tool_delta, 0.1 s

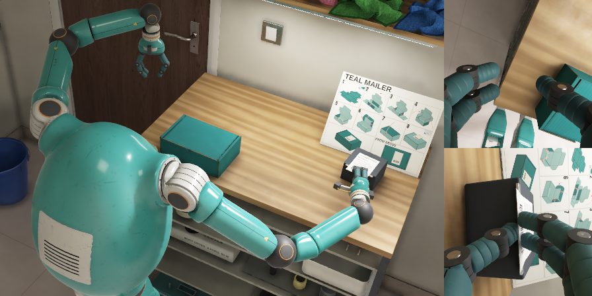R 528 1303 1449, 16 21 96, 13 -97 20, 0, tips 0 -6 145, 12 7 146, -12 8 146. L -184 1165 1796, 1 100 3, 99 -1 -11, 34, tips 0 26 145, 12 -25 146, -12 -25 147. Base. Camera 2261, 4 64 77, 100 -6 0

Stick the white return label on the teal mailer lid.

R502520495500500500500t500511495i500491496m500491496 L500500500500500500501t500500500i500500500m500500500 B500500500
